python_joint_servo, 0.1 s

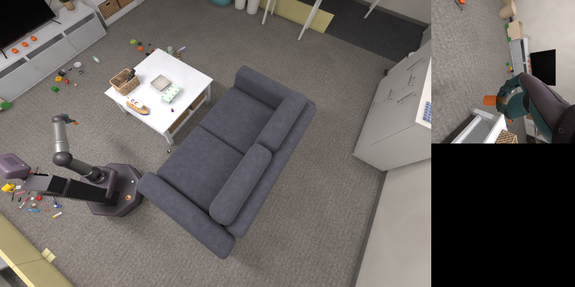R joints 16 2 48 95 10 42 -68, 478 259 705, 50 -16 -85, 14 98 -10, 13, tips 15 33 124, 23 59 125, 7 64 125, -10 43 55, -22 42 51. Torso joints 174. Base. Camera -226 -988 2080, 40 0 -92, 7 -100 3
arm.servo_j([0.286, 0.039, 0.833, 1.655, 0.183, 0.741, -1.192])
arm.gripper.move(0.013)
arm.move_thumb(0.015, 0.033, 0.124)
arm.move_index(0.023, 0.059, 0.125)
arm.move_middle(0.007, 0.064, 0.125)
arm.move_ring(-0.010, 0.043, 0.055)
arm.move_little(-0.022, 0.042, 0.051)
torso.move(0.174)
base.move(0.000, 0.000, 0.000)

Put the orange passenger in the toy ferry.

arm.servo_j([0.286, 0.037, 0.833, 1.656, 0.184, 0.741, -1.192])
arm.gripper.move(0.000)
arm.move_thumb(0.015, 0.042, 0.121)
arm.move_index(0.023, 0.058, 0.124)
arm.move_middle(0.007, 0.057, 0.122)
arm.move_ring(-0.010, 0.044, 0.055)
arm.move_little(-0.021, 0.042, 0.051)
base.move(0.052, -0.002, -0.074)
